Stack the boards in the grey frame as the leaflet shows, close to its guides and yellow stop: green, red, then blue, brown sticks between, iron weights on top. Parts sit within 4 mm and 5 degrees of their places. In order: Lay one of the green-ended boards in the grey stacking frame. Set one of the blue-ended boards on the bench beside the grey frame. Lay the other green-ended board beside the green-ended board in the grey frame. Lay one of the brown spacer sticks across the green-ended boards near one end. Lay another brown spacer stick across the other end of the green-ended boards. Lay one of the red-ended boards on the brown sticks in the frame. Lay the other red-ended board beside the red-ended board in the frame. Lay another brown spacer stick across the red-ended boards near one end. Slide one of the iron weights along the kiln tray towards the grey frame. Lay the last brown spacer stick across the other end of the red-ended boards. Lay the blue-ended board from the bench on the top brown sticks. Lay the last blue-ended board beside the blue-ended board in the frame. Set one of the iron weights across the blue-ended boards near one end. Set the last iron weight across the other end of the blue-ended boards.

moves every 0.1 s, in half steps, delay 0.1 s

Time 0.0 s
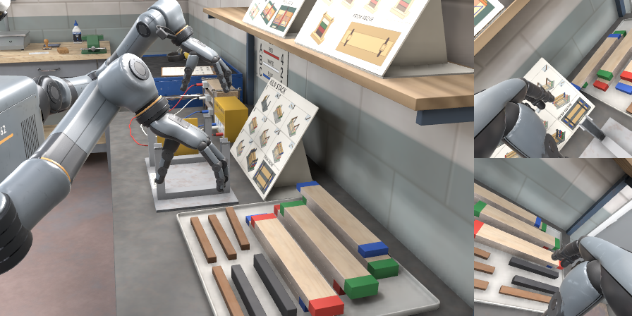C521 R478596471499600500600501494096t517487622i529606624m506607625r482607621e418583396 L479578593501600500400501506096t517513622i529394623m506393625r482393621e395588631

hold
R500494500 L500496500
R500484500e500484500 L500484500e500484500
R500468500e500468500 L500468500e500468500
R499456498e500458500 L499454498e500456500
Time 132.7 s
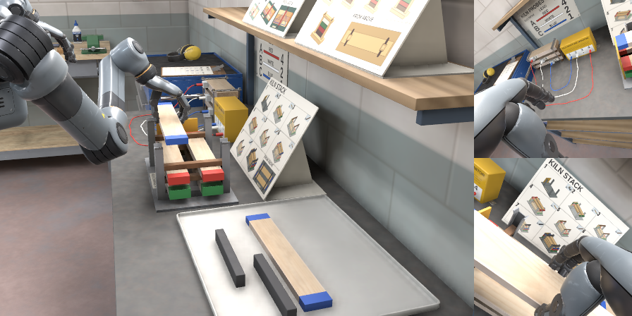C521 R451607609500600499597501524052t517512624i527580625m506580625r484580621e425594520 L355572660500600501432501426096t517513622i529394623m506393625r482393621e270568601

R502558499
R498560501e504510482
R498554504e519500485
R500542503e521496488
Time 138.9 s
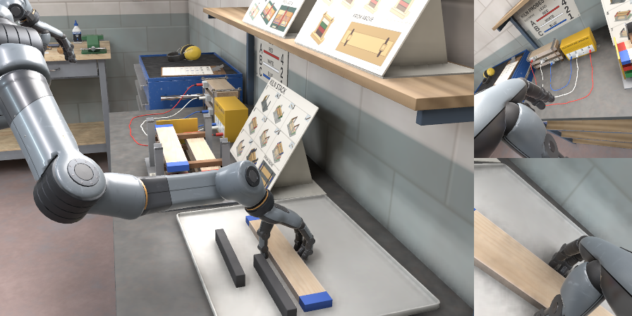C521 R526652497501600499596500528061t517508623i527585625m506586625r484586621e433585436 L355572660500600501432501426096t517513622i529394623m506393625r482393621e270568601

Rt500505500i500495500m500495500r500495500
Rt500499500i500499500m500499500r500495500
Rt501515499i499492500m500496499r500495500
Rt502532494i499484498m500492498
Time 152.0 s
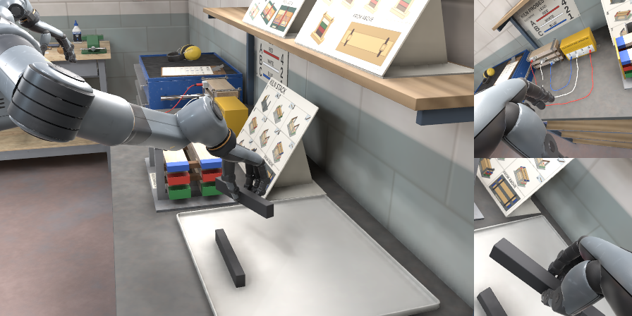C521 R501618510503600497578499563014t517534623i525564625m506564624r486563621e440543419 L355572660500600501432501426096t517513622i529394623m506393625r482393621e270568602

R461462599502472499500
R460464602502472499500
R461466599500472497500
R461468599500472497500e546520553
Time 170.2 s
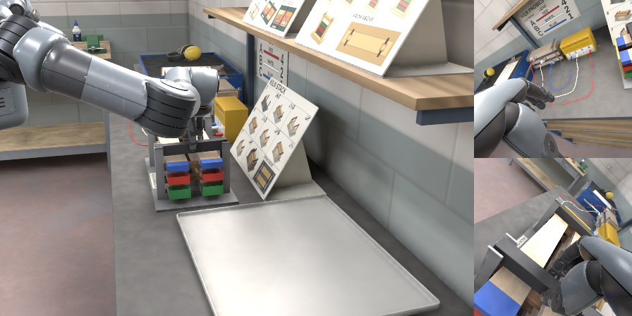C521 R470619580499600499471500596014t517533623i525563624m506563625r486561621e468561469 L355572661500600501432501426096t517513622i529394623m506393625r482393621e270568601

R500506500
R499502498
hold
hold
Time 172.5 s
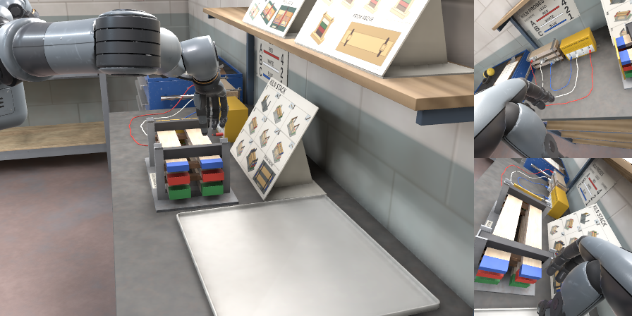C521 R483594549500600499522501598038t517519623i526573625m506573625r485574621e460527440 L355572660500600501432501427096t517513622i529394623m506393625r482393621e270568601

hold
hold
hold
hold
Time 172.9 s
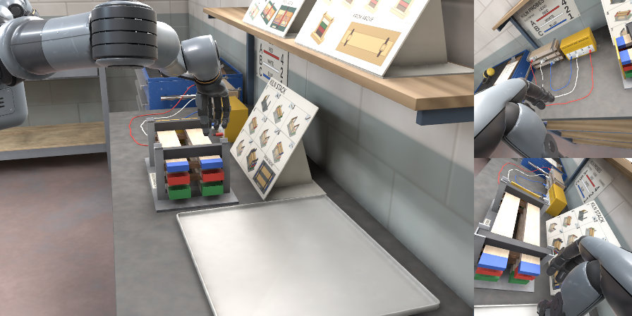C521 R484594548500600499523501597038t517519623i526573625m506573625r485574621e459525440 L355572660500600501432501426096t517513622i529394623m506393625r482393621e270568601

hold
hold
hold
hold
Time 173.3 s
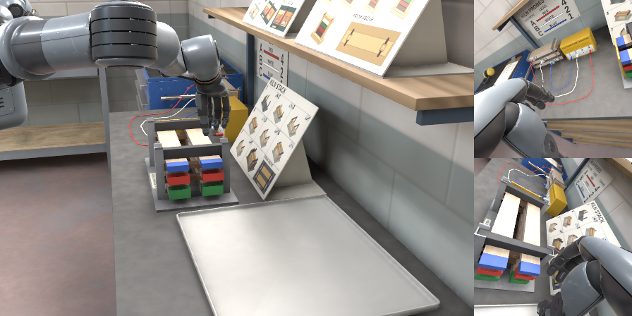C521 R484594548500600499523501597038t517519623i526573625m506573625r485574621e459525440 L355572660500600501432501426096t517513622i529394623m506393625r482393621e270568601

hold
hold
hold
hold
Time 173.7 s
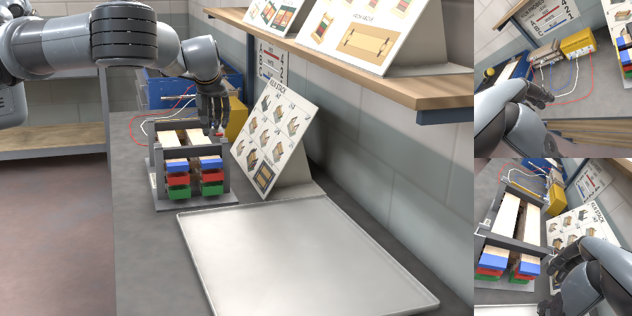C521 R484594548500600499523501597038t517519623i526573625m506573625r485574621e459525440 L355572660500600501432501426096t517513622i529394623m506393625r482393621e270568601

done
